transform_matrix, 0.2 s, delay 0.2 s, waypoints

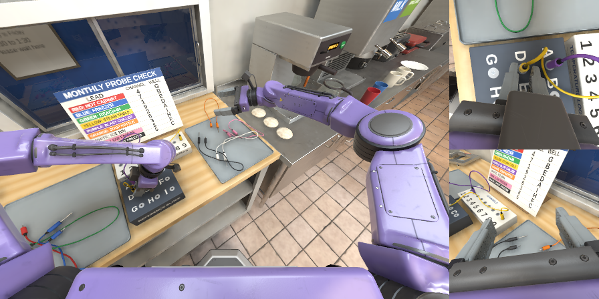R 670 20 220, 19 93 -31, 97 -14 19, 94. L 353 305 81, -17 58 -80, 96 28 0, 21. Base. Head 0 52. Camera 127 0 595, 62 0 -78, 0 -100 0
right matrix: -0.133 0.973 0.190 0.670 0.336 -0.136 0.932 0.020 0.932 0.188 -0.309 0.220; gripper: 0.094
left matrix: -0.222 0.960 -0.171 0.353 0.763 0.281 0.582 0.305 0.607 -0.002 -0.795 0.081; gripper: 0.021
base: 0.000 0.000 0.000
head: -0.001 0.899

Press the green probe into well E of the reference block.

right matrix: -0.134 0.972 0.191 0.669 0.336 -0.136 0.932 0.020 0.932 0.189 -0.309 0.222
left matrix: -0.226 0.959 -0.173 0.352 0.766 0.285 0.576 0.305 0.602 -0.002 -0.799 0.085
head: -0.001 0.897
